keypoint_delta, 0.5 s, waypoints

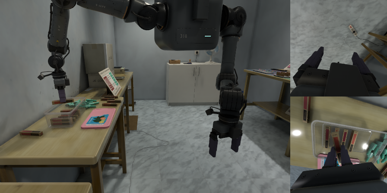R -463 276 872, 0 100 0, -38 0 92, 18. L 303 394 554, 0 100 0, -96 0 -28, 94. Base. Camera 408, 0 29 96, 100 1 0

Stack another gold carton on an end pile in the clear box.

R497501566487500502513500496 L500500500500500500500500500 B500500500
